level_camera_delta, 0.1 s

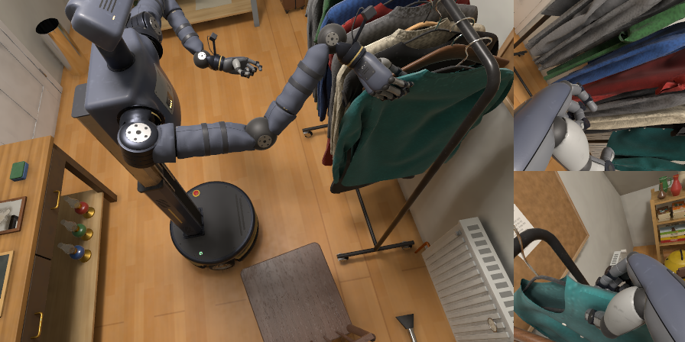R 306 700 617, 84 53 13, 15 0 -99, 20, tips 15 25 124, 19 61 126, 4 61 125, -12 60 121, -26 60 109. L -124 986 976, 73 4 -68, -61 -43 -67, 37, tips 15 -11 113, 15 -83 115, 6 -44 74, -10 -40 66, -21 -39 59. Camera 2151, -10 88 47, 99 12 0

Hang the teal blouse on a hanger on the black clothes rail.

R513506502500500499486t507539482i500476489m501492497r500497499l500500500 L499500500500500500501t500500500i500500500m500500500r500500500l500500500
